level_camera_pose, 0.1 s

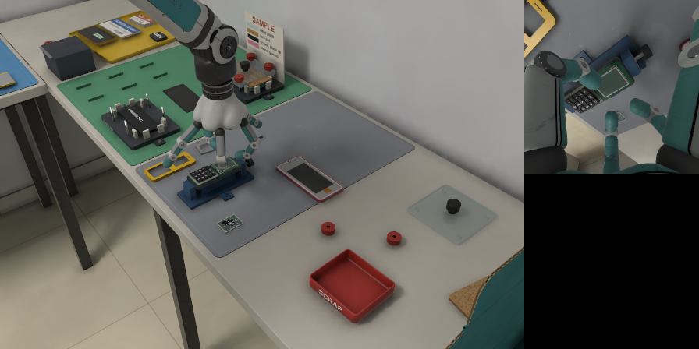R -99 633 862, 0 100 0, 60 0 -80, 46, tips 0 -31 133, 113 -36 129, 18 25 133, -18 24 133, -112 -36 129. Camera 706, -2 62 78, 100 3 0
R475658465500600500560500420046t500500500i500500500m500500500r500500500l500500500

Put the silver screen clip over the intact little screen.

R474657468500600500559500419049t500499501m501501501r499502501l501500500
